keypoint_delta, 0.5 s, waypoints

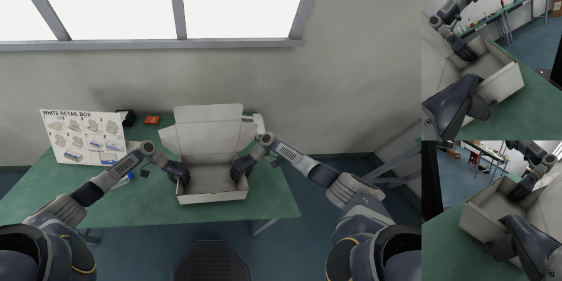R 152 654 323, -1 97 -25, -98 -6 -18, 19, tips 17 38 121, 20 72 125, 4 71 126, -12 70 121, -28 67 109. L -149 652 298, 6 97 -24, -100 6 0, 10, tips 18 -40 121, 22 -66 126, 4 -65 125, -13 -64 121, -29 -63 109. Base. Head 0 48. Camera 1448, 0 75 67, 100 0 0

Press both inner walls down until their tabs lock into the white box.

R504509497477499497504499504t498517493i500484496m501491496r500498499l501500500 L497509498514500500494501501t500494498i499505499m500502499r500501500l501500500 B500500500
